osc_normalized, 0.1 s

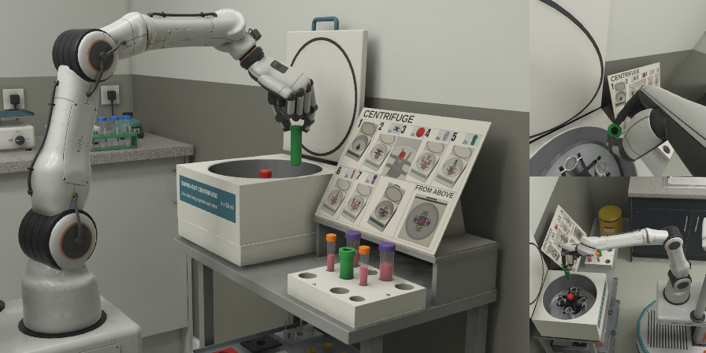R 701 85 328, 31 20 -93, 52 -86 -1, 16, tips 22 40 176, 22 90 178, 9 64 89, -15 61 80, -31 59 72. Base. Camera -341 -1316 531, 55 81 -19, 83 -56 0

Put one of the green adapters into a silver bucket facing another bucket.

[0.058, 0.140, -0.011, 0.000, 0.000, 0.000, 0.99, 0.000, 0.000, 0.000, 0.000, 0.000, 0.000, 0.000, 0.000, 0.000, 0.000, 0.000, 0.000, 0.000, 0.000, 0.000, 0.000, 0.000, 0.000]
